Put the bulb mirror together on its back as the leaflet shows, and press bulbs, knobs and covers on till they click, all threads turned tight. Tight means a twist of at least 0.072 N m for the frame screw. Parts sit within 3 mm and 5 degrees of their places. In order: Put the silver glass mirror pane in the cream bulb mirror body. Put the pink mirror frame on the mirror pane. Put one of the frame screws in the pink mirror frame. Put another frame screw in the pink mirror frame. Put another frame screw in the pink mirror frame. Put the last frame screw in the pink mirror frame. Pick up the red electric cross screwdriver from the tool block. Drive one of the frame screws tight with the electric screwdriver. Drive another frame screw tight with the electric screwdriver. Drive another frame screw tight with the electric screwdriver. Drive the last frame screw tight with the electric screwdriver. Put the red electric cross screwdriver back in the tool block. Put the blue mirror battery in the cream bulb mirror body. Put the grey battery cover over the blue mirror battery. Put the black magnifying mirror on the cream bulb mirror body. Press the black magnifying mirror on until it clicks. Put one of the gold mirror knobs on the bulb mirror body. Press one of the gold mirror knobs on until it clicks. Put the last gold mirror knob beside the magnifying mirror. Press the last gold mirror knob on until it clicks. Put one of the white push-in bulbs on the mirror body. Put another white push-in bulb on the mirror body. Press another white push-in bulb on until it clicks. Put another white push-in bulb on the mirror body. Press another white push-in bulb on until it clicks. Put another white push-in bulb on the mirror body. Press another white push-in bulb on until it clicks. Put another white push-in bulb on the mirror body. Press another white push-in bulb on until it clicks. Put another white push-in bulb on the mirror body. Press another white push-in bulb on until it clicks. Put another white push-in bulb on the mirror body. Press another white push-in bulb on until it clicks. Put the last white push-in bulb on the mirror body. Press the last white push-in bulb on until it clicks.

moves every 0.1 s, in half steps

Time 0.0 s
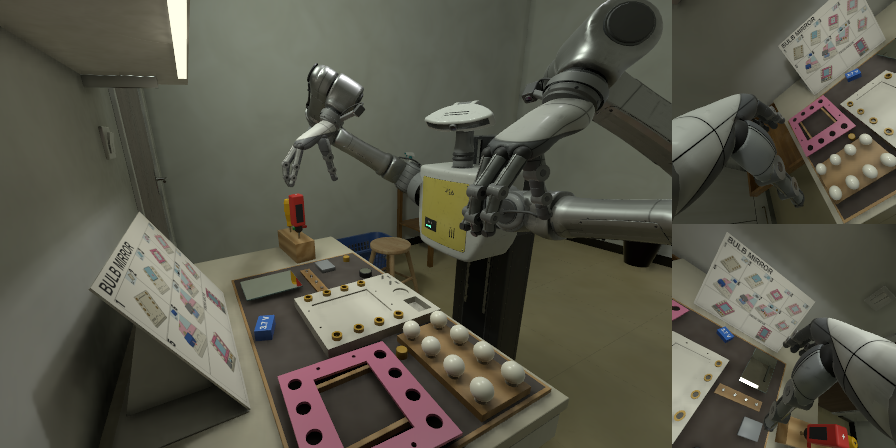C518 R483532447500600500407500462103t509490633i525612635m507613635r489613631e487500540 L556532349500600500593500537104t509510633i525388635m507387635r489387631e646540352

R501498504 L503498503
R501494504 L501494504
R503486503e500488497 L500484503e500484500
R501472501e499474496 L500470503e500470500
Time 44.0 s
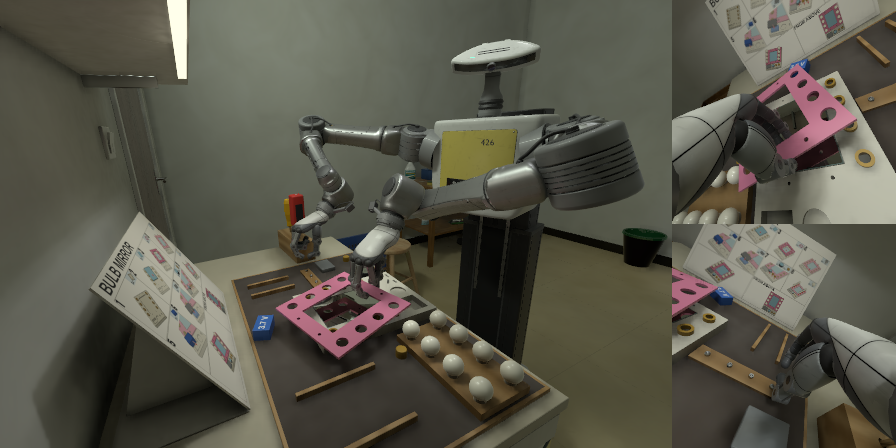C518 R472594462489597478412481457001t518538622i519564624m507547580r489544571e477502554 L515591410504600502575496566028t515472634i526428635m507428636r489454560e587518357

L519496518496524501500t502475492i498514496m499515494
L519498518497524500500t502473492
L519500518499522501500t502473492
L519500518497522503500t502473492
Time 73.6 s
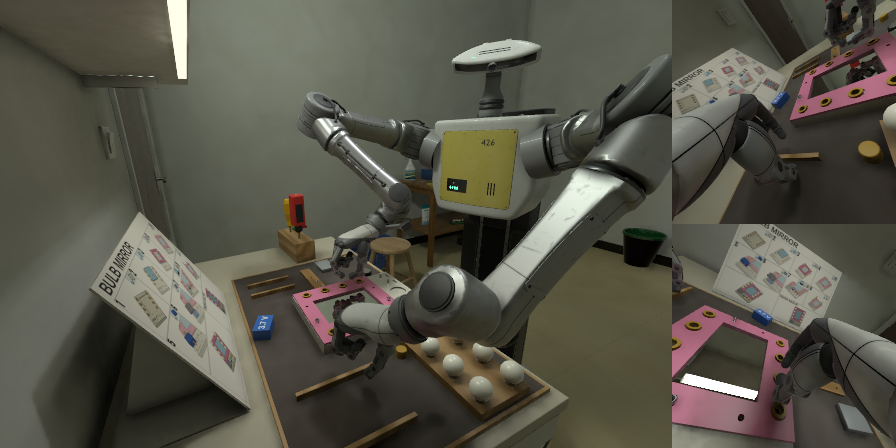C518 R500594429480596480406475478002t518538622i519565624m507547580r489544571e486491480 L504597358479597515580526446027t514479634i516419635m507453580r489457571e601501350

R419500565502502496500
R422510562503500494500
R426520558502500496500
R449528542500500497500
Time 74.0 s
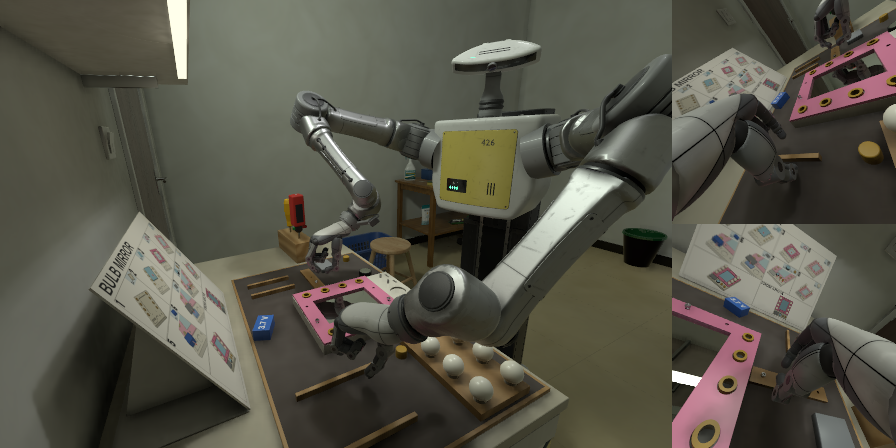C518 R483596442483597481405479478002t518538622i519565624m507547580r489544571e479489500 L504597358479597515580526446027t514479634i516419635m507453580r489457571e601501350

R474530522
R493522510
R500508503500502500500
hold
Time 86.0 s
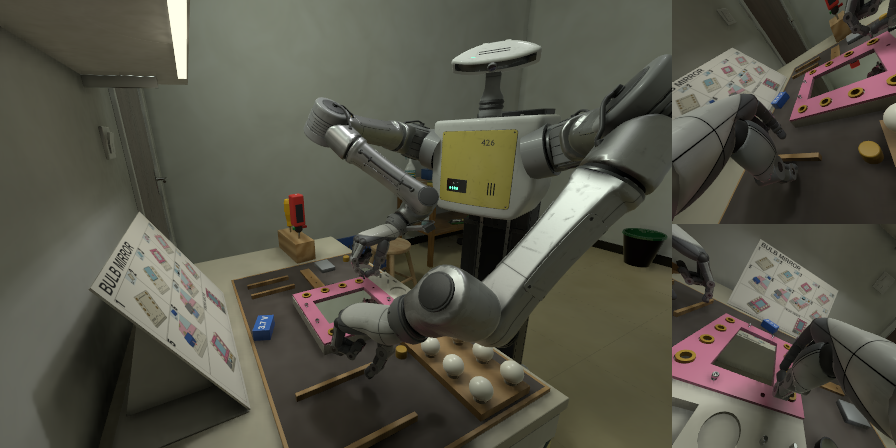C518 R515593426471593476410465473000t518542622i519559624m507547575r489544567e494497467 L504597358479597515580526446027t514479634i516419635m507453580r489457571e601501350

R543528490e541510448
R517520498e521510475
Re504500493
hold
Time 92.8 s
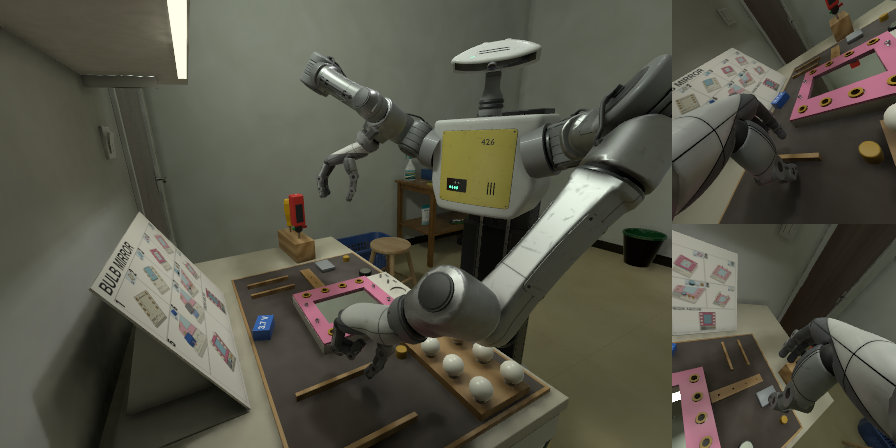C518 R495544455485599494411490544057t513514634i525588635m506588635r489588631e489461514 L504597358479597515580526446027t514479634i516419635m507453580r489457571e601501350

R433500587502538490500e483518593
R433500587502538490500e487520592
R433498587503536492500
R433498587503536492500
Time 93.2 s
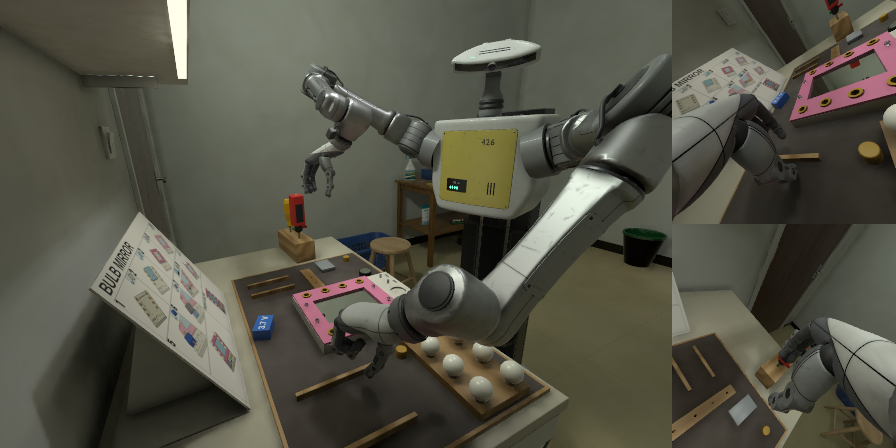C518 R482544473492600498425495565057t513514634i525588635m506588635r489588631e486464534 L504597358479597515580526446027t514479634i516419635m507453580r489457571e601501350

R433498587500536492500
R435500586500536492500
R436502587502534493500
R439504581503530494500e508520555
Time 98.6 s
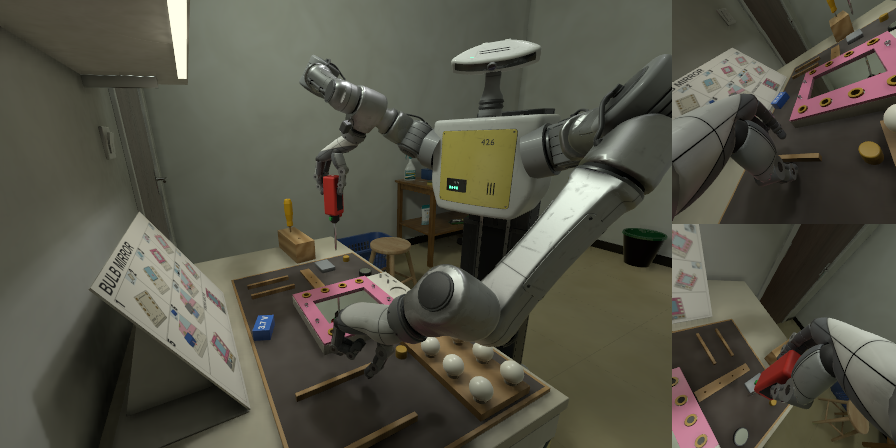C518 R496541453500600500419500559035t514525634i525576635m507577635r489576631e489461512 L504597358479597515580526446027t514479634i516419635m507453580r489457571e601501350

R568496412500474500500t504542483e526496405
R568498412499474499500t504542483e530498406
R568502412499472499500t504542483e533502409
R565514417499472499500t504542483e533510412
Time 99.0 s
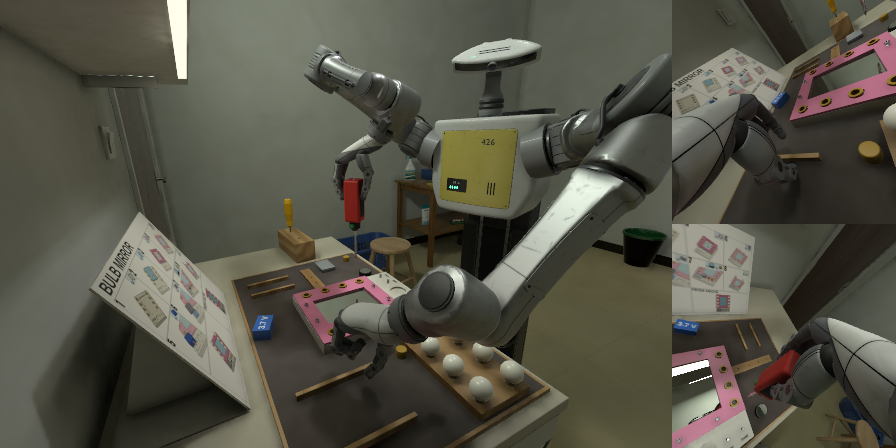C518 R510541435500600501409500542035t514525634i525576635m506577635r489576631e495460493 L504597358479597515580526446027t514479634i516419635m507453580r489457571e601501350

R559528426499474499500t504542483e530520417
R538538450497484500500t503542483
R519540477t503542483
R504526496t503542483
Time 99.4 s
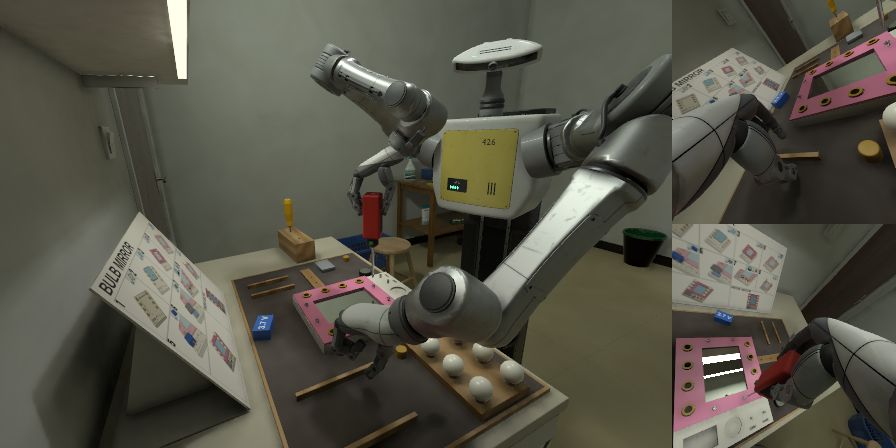C518 R519549423500600501405499531035t514525634i525576635m506577635r489576631e500464479 L504597358479597515580526446027t514479634i516419635m507453580r489457571e601501350

Rt503542483
Rt503542483
Rt503542483
Rt503542483
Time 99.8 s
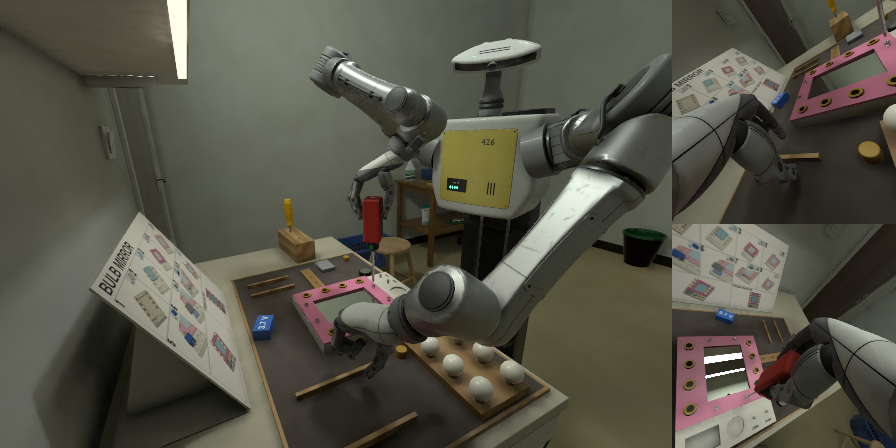C518 R519550423500600500405500531035t514525634i525576635m506577635r489576631e499465479 L504597358479597515580526446027t514479634i516419635m507453580r489457571e601501350

Rt503542483
R498498504t503542483
Rt503542483
R500496506t503542483
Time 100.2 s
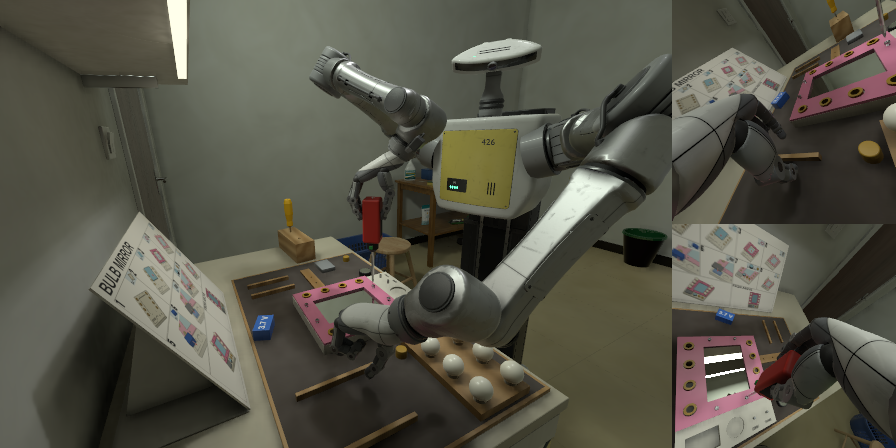C518 R518550423500600500405500531035t514525634i525576635m506577635r489576631e499465479 L504597358479597515580526446027t514479634i516419635m507453580r489457571e601501350

Rt503542483
R500496503t503542483
Rt503542483
R500500503t502542483
R504506504t502542483
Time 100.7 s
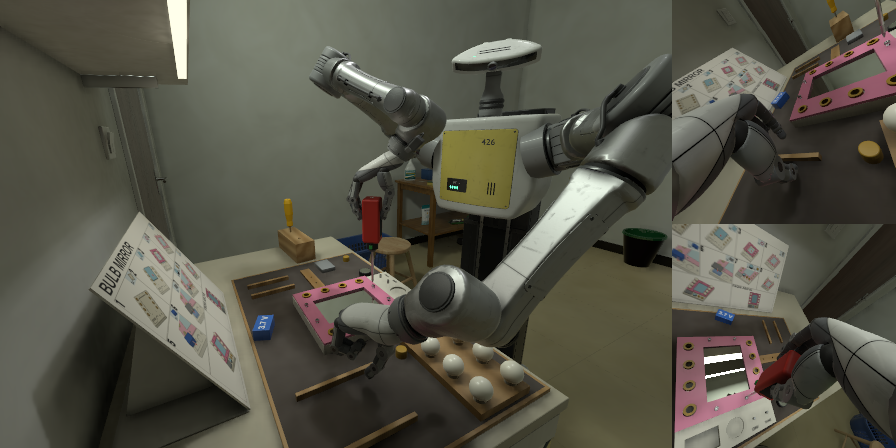C518 R518550423500600500405500531035t514525634i525576635m506577635r489576631e499465479 L504597358479597515580526446027t514479634i516419635m507453580r489457571e601501350

R504512504t502542483
R503512503t502542483
R500512503t502542483
R500514503t502542483
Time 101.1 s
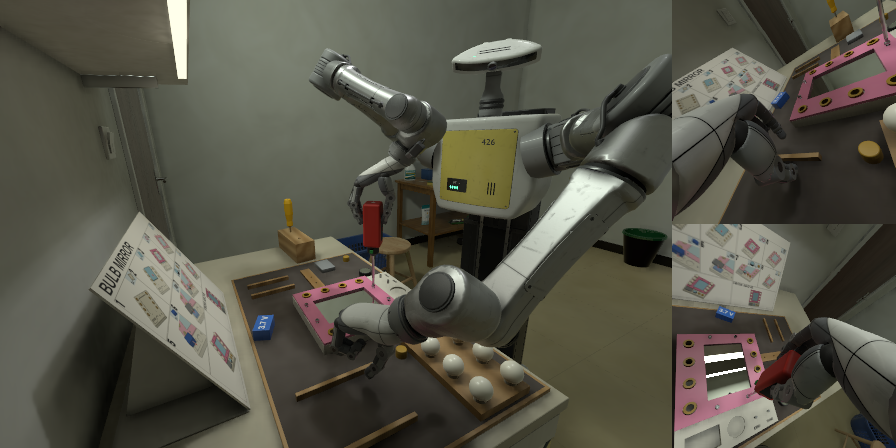C518 R519553423500600500405500531035t514525634i525576635m506577635r489576631e499466478 L504597358479597515580526446027t514479634i516419635m507453580r489457571e601501350

R501514504t502542483
R500518503t502542483
Rt502542483
Rt505542483
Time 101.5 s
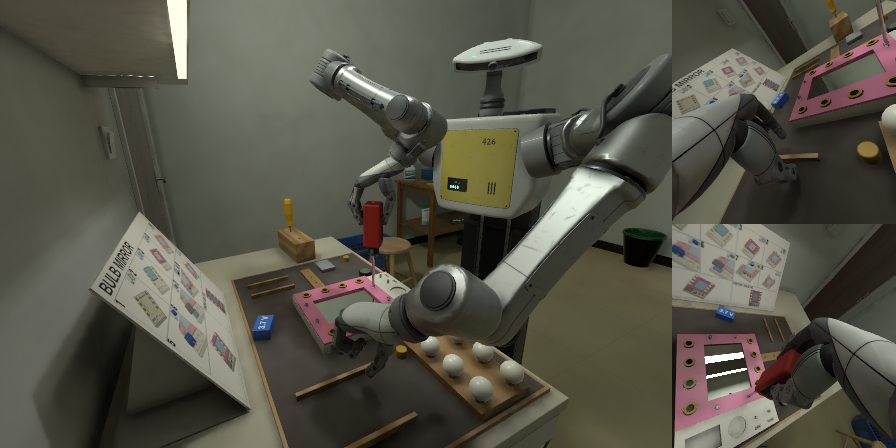C518 R519554423499600500405499531035t514525634i525576635m506577635r489576631e499467477 L505597358478597515580526446027t514479634i516419635m507453580r489457571e600501350

R498518504t505542483
Rt505542483
R501518504t505542483
Rt505542483
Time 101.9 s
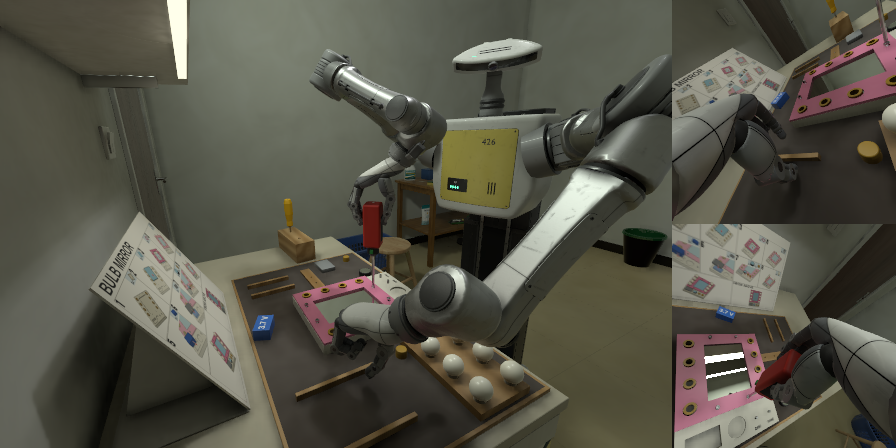C518 R519554423499600500405500531035t514525634i525576635m506577635r489576631e499467477 L504597358479597515580526446027t514479634i516419635m507453580r489457571e600501350

Rt505542483
Rt505542483
R498518504t505542483
Rt505542483
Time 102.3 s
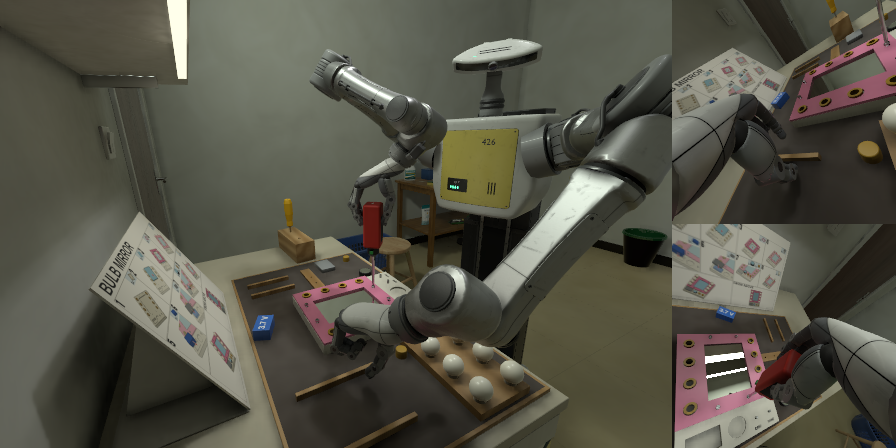C518 R519554423499600500405499531035t514525634i525576635m506577635r489576631e499467477 L504597358479597515580526446027t514479634i516419635m507453580r489457571e600501350

Rt505542483
R501518504t505542483
Rt505542483
Rt505542483
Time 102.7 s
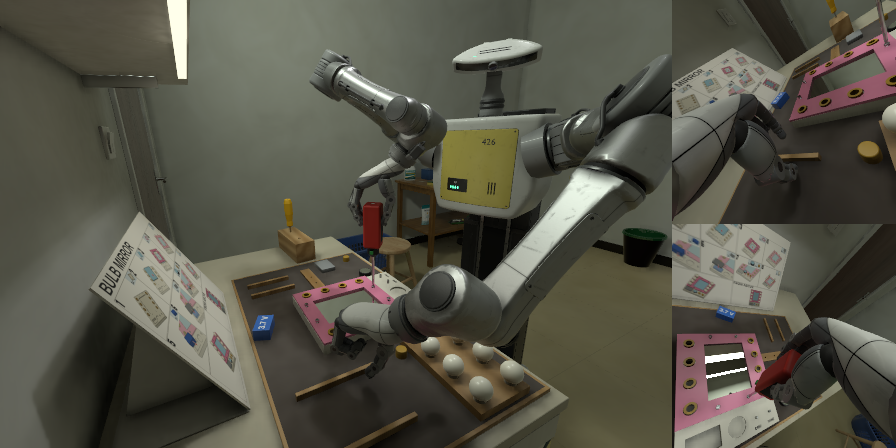C518 R519554423499600500405500531035t514525634i525576635m506577635r489576631e499467477 L504597358479597515580526446027t514479634i516419635m507453580r489457571e600501350

Rt505542483
Rt505542483
Rt505542483
Rt505542483
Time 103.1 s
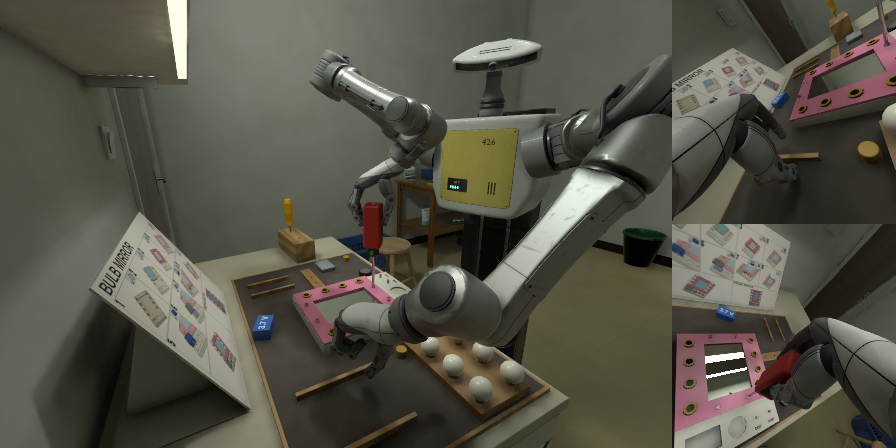C518 R519554423499600500405500531035t514525634i525576635m506577635r489576631e499467477 L504597358479597515580526446027t514479634i516419635m507453580r489457571e600501350

R501518504t505542483
Rt505542483
Rt505542483
R498516504t505542483
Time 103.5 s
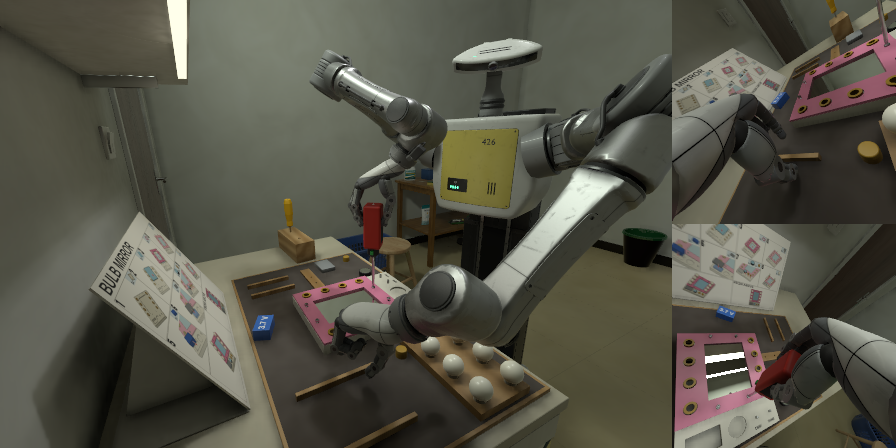C518 R519554423499600500405499531035t514525634i525576635m506577635r489576631e499467477 L504597358479597515580526446027t514479634i516419635m507453580r489457571e600501350

Rt505542483
Rt505542483
Rt505542483
Rt505542483
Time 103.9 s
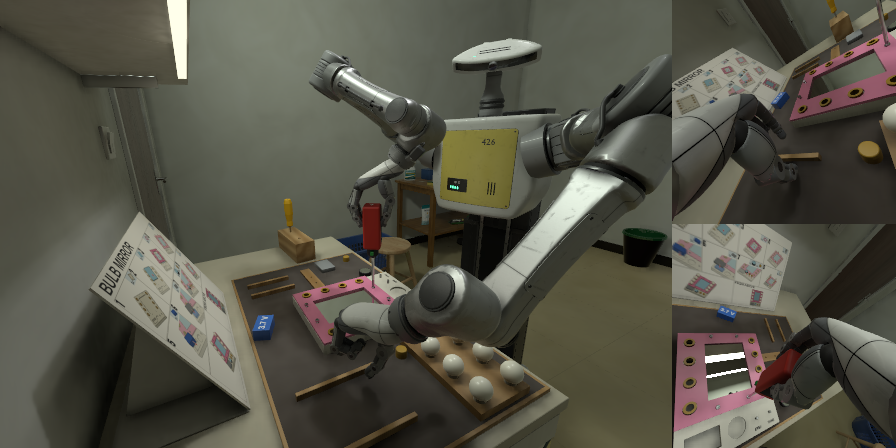C518 R518555423499600500405500530035t514525634i526576635m507578635r489576631e499467477 L504597358479597515580526446027t514479634i516419635m507453580r489457571e600501350

Rt505542483
R503512503501500499500t505542483
R503504503501488499500t505542483
R503496503500482500500t505542483
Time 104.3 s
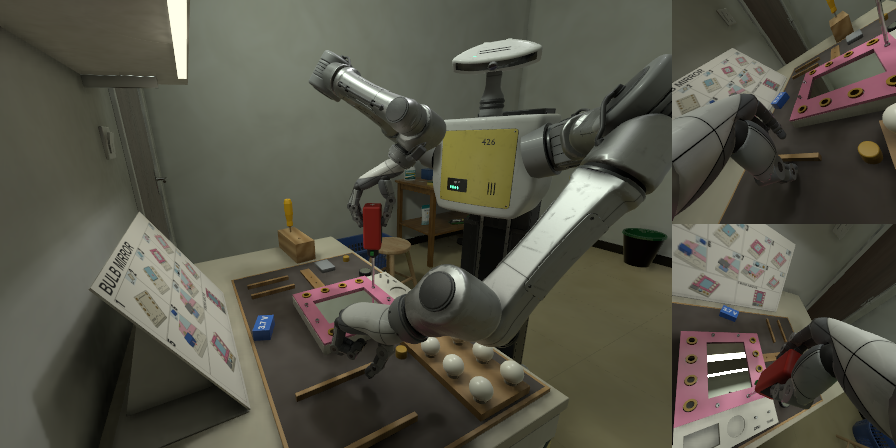C518 R519555423500600500403500525035t514525634i525576635m507578635r488576631e498467478 L504597358479597515580526446027t514479634i516419635m507453580r489457571e600501350

R501490504t505542483
R501484504500498500500t505542483
R501476504t505542483m500487496
R506474495500502500500t505542483
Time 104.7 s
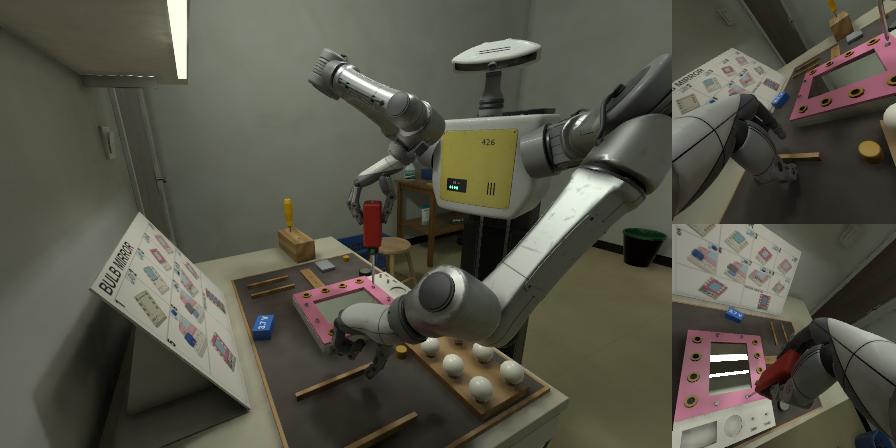C518 R519552423500600500402500520035t514525634i525577635m506577635r488576631e498465480 L504597358479597515580526446027t514479634i516419635m507453580r489457571e601501350

R515472472500506500500t505542483
R524478450500510500500t505542483
R532490437499514499500t505542483
R530502442497512500500t504542483
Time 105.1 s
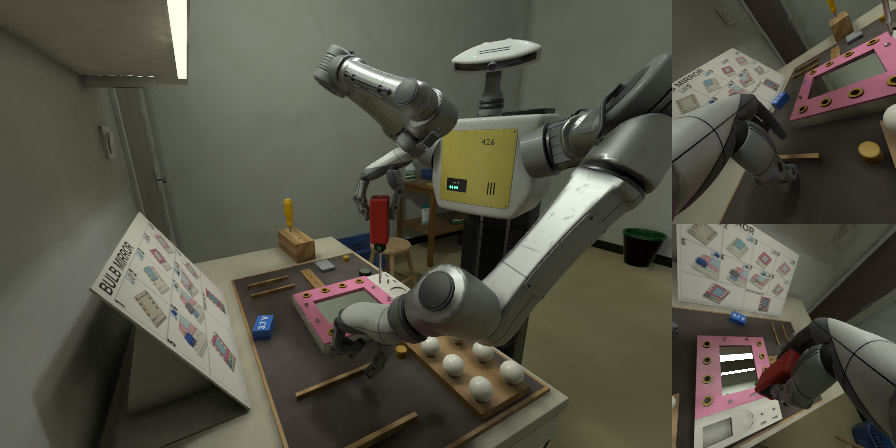C518 R523548414500600500404500527035t514525634i525577635m507577635r488576631e504465472 L504597358479597515580526446027t514479634i516419635m507453580r489457571e601501350

R521510458497508500500t504542483
R511512479t504542483
R504508496499502501500t504542483e507506488
Rt504542483e504502496
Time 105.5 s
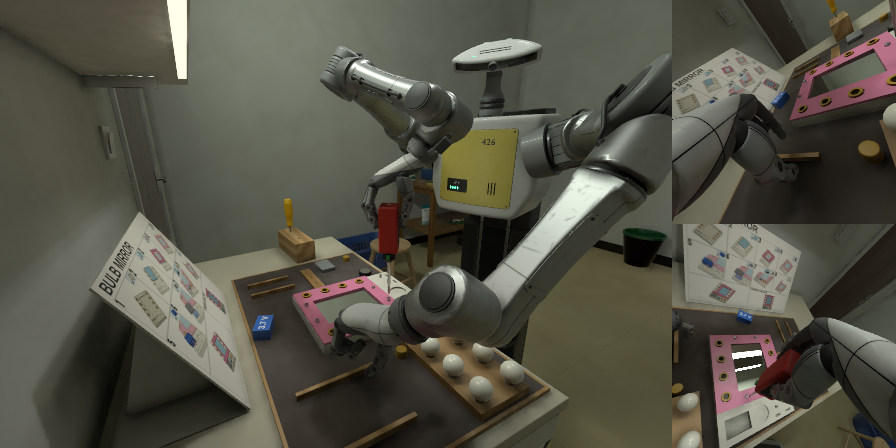C518 R526551408500600500405500531035t514525634i525576635m507577635r488576631e507468466 L504597358479597515580526446027t514479634i516419635m507453580r489457571e601501350

Rt504542483
R500496503499500499500t504542483
Rt504542483
R500498503t504542483
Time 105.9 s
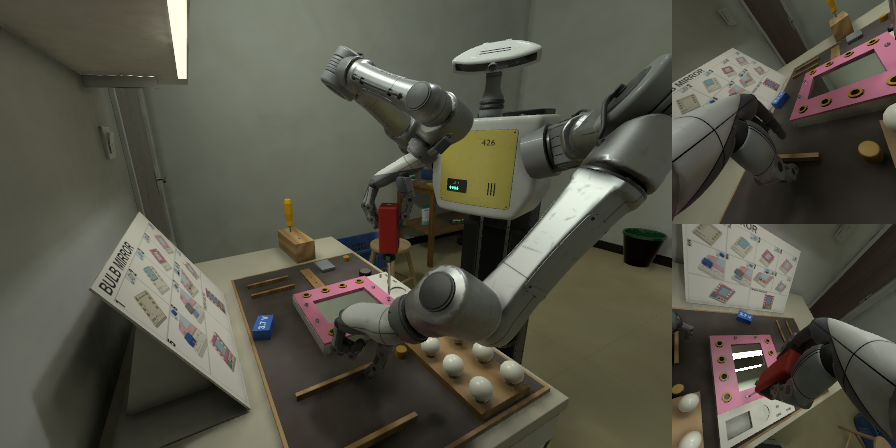C518 R526551407500600499405501531035t514525634i525576635m507577635r488576631e507468466 L504597358479597515580526446027t514479634i516419635m507453580r489457571e601501350

R500500500t504542483
R500504500t504542483
R500508500t504542483
R501512501t504542483
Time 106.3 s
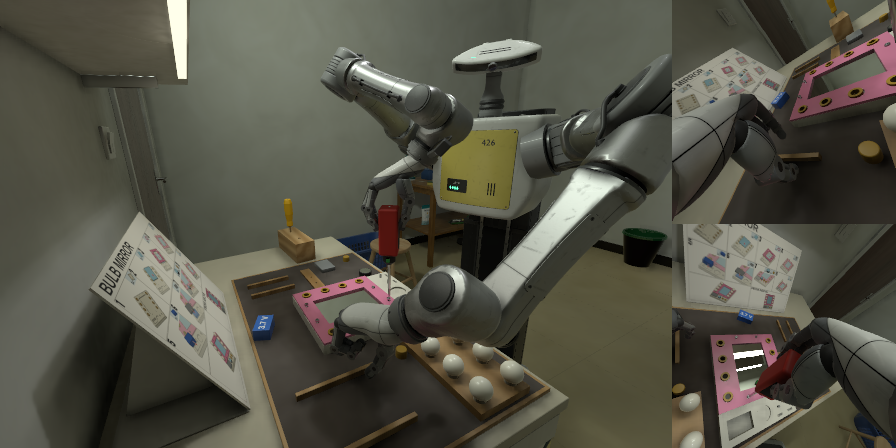C518 R526552407500600499405501531035t514525634i525576635m507577635r488576631e507469465 L504597358479597515580526446027t514479634i516419635m507453580r489457571e601501350

R500514503t504542483
R501514504t504542483
R501516504t504542483
R500518503t504542483
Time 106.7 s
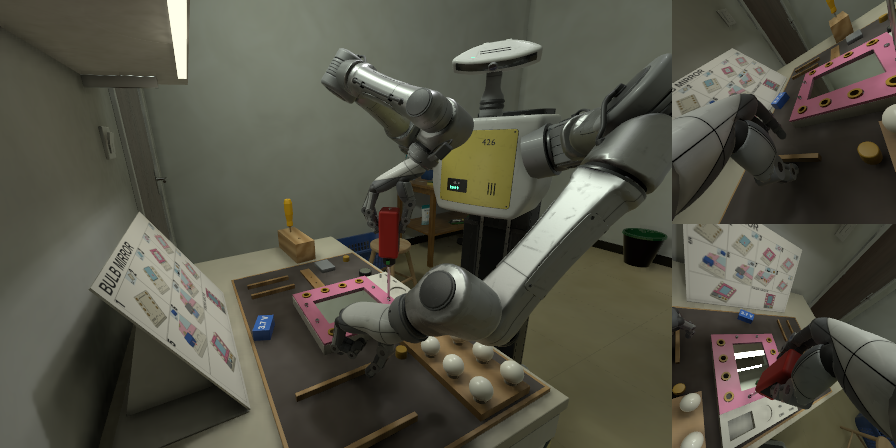C518 R526553407500600498405500531035t514525634i525576635m507577635r488575631e507470465 L504597358479597515580526446027t514479634i516419635m507453580r489457571e601501350

Rt504542483
Rt505542483
Rt505542483
Rt505542483
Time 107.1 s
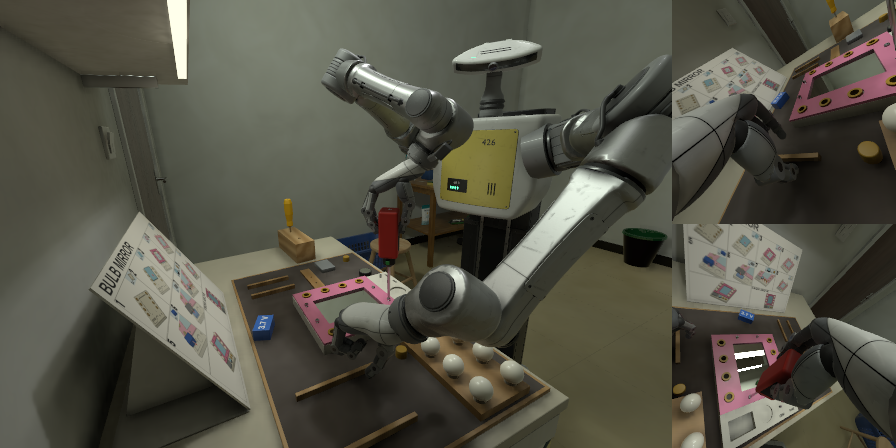C518 R526554407500600499405500531035t514525634i525576635m507577635r488575631e507470465 L504597358479597515580526446027t514479634i516419635m507453580r489457571e600502350

R501518504t505542483
Rt505542483
Rt505542483
Rt505542483
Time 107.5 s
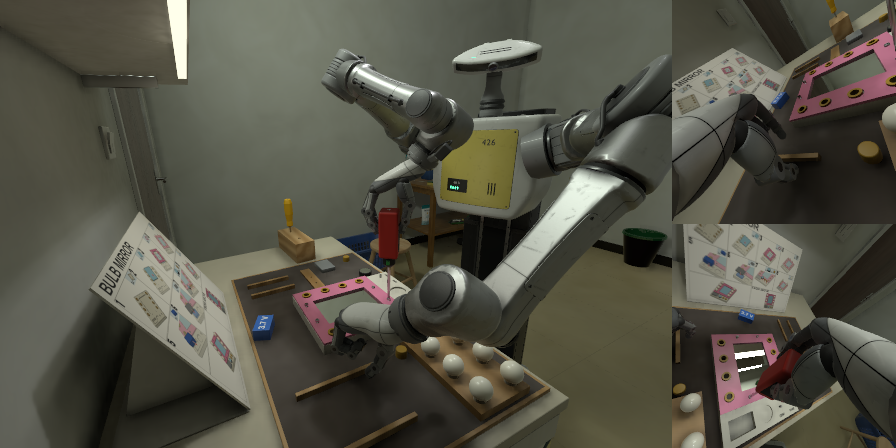C518 R526554407500600499405500531035t514525634i525576635m507577635r488575631e507470465 L504597358479597515580526446027t514479634i516419635m507453580r489457571e600502350

Rt505542483
Rt505542483
R500518506t505542483
Rt505542483
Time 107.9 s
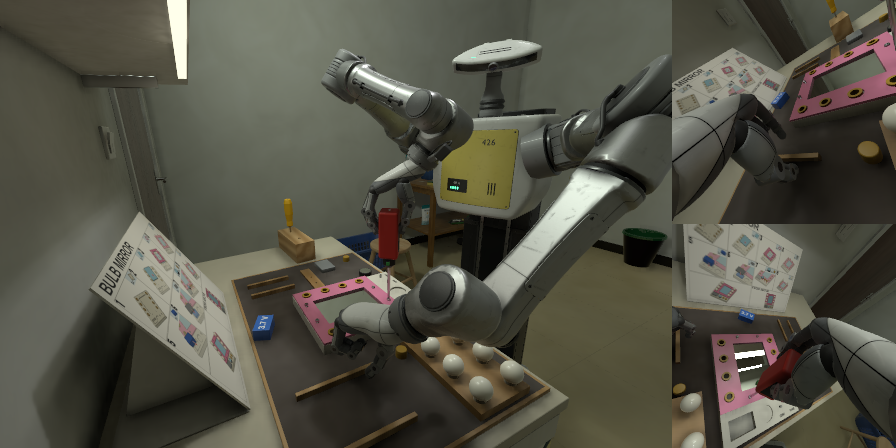C518 R526554407500600499405500531035t514525634i525576635m507577635r488575631e507470465 L504597358479597515580526446027t514479634i516419635m507453580r489457571e600501350

Rt505542483
Rt505542483
Rt505542483
Rt505542483
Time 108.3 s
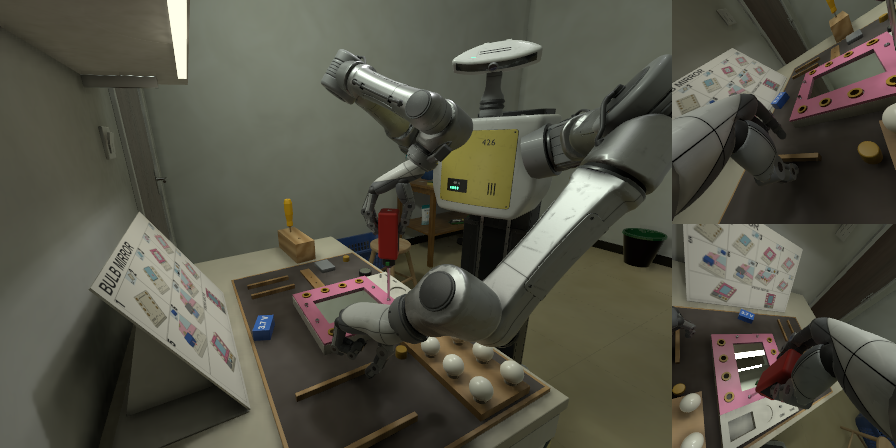C518 R526554407500600498405500531035t514525634i525576635m507577635r488575631e507470465 L504597358479597515580526446027t514479634i516419635m507453580r489457571e600501350

R501516504t505542483
Rt505542483
R501516504t505542483
Rt505542483
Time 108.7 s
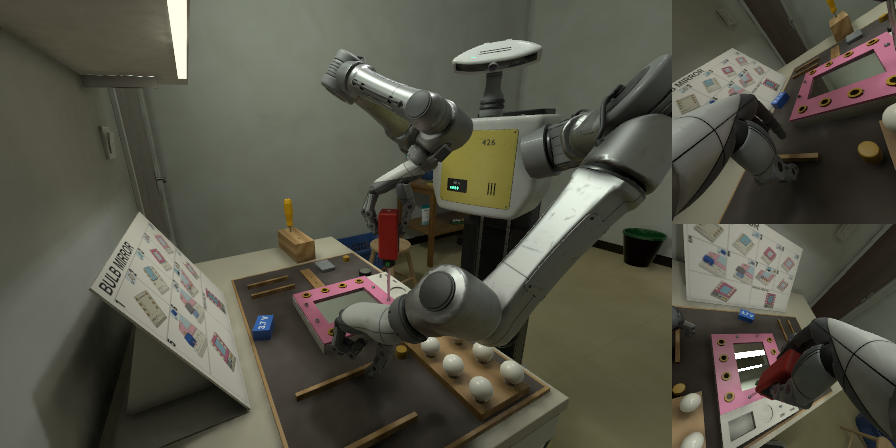C518 R526554407500600498405500531035t514525634i525576635m507577635r488575631e507470465 L504597358479597515580526446027t514479634i516419635m507453580r489457571e600501350

R501516504t505542483
Rt505542483
Rt505542483
Rt505542483
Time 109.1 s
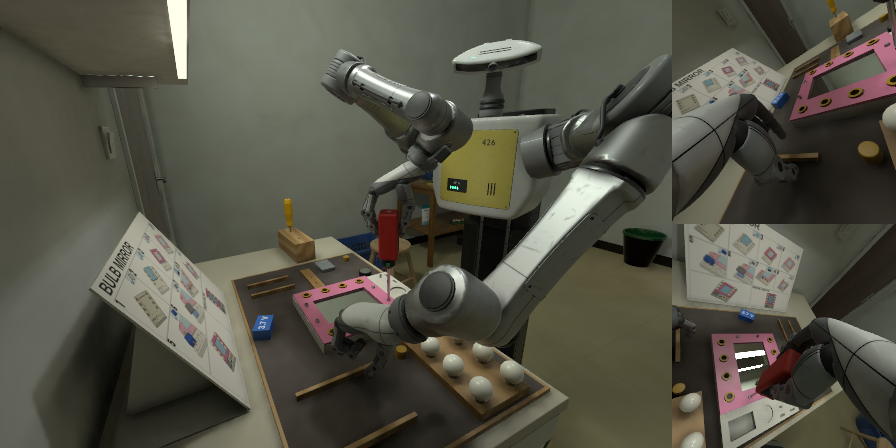C518 R526555407500600499405500530035t514525634i525576635m507578635r489576631e507470465 L504597358479597515580526446027t514479634i516419635m507453580r489457571e600501350

Rt505542483
Rt505542483r500494499
Rt505542483
R503510503501498499500t505542483
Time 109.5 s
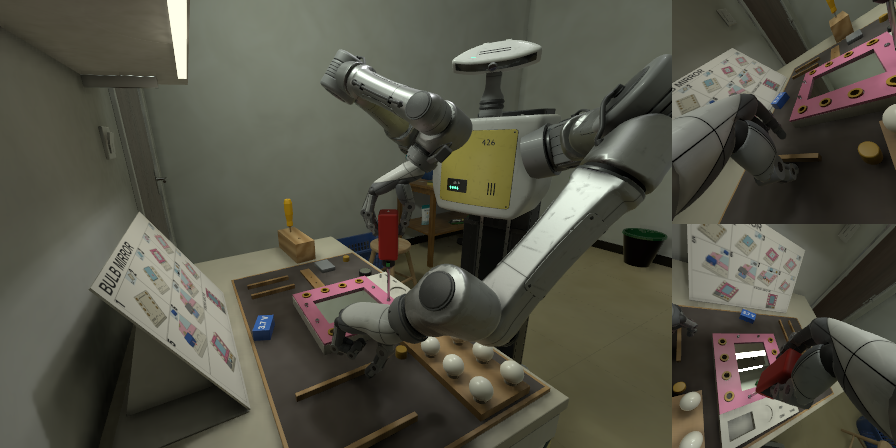C518 R526555407500600499404501529035t514525634i526576635m508578635r488576631e507470465 L504597358479597515580526446027t514479634i516419635m507453580r489457571e601501350

R503502503501488499500t505542483
R503496503500484500500t505542483
R501490504t505542483
R501482504500498500500t505542483r501494499
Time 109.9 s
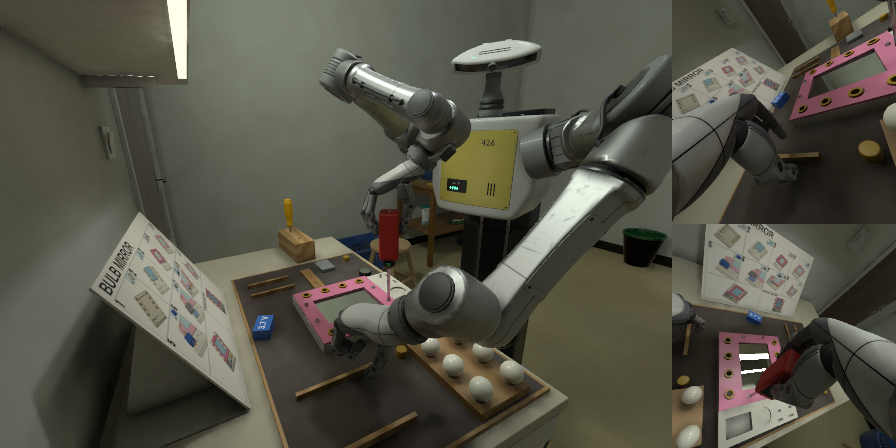C518 R526554407500600499402501520035t514525634i525577636m507578635r488575631e507469466 L504597358479597515580526446027t514479634i516419635m507453580r489457571e601501350

R501476504t505542483
R487472498500502500500t505542483
R455472484500504500500t505542483
R426478471499506501500t504542483
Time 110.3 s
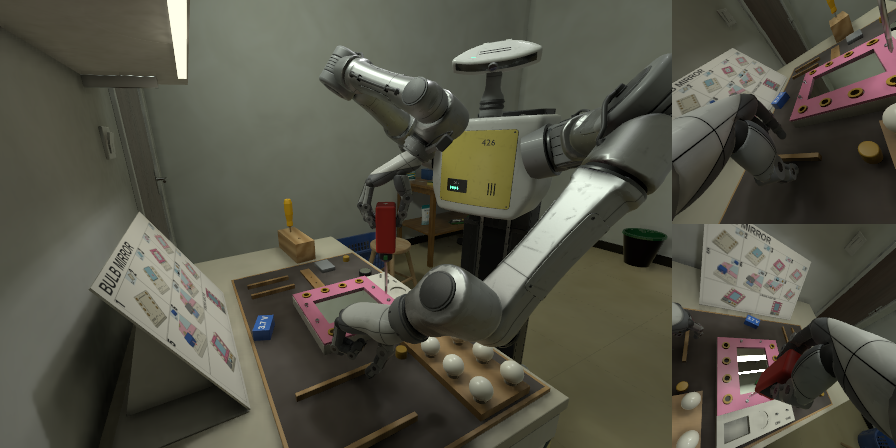C518 R522549405500600499402500521035t514525634i525577636m507578635r488575632e506468468 L504597358478597515580526446027t514479634i516419635m507453580r489457571e601501350

R411488463497508500500t504542483r501493498
R406496462497508500500t504542483
R406498462499508501500t504542483
R406498462497510503500t504542483r501494498e495526486
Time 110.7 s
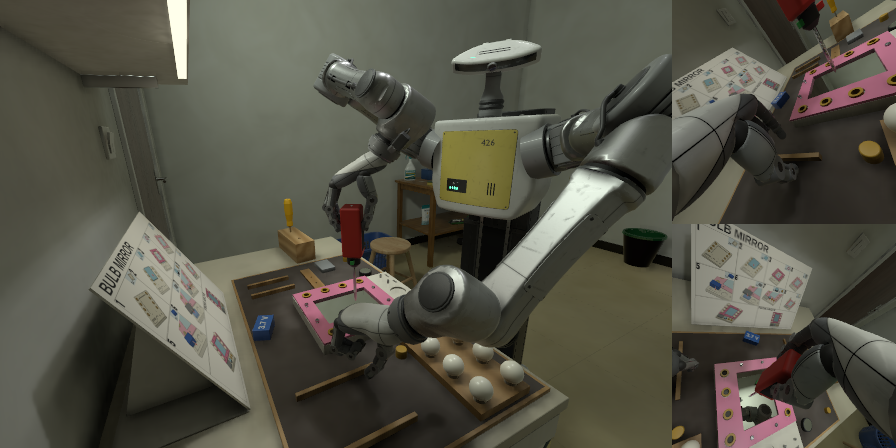C518 R503548397501600499404501527035t514525634i525577636m507578635r488575632e502472469 L504597358479597515580526446027t514479634i516419635m507453580r489457571e601501350

R408500460497510503500t504542483e499528482
R418506468497508503500t504542483
R440512477t504542483
R465512489t504542483
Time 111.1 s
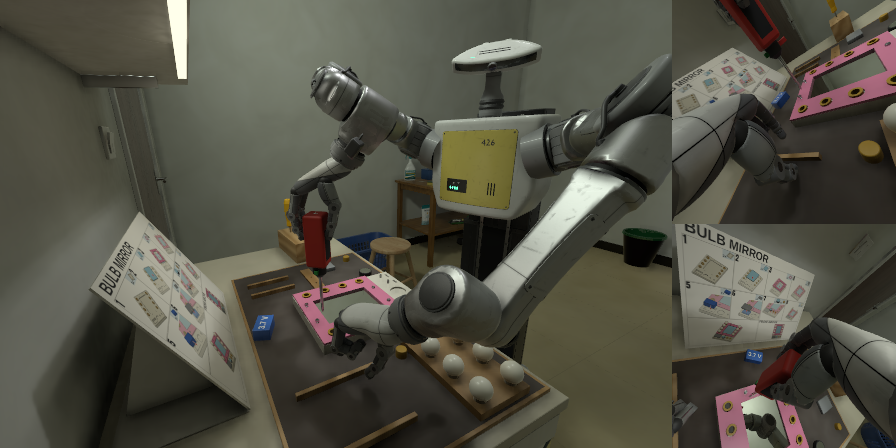C518 R486550389500600498405501532035t514525634i525577636m507578635r488575631e502477466 L504597358479597515580526446027t514479634i516419635m507453580r489457571e601501350

Rt504542483
R499498501499500501500t504542483
Rt504542483
Rt504542483
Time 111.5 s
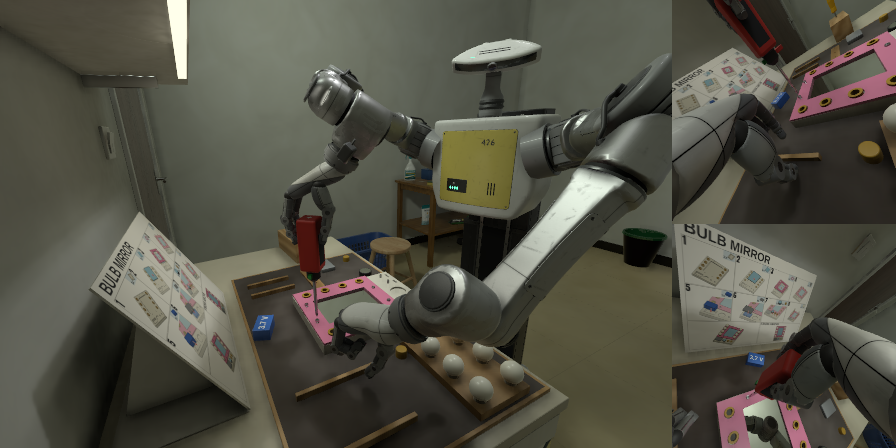C518 R485551388500600498405500533035t514525634i525577636m507578635r488575631e502478465 L504597358479597515580526446027t514479634i516419635m507453580r489457571e601501350

Rt504542483
R501502501t504542483
R503506500t504542483
R503508500t503542483
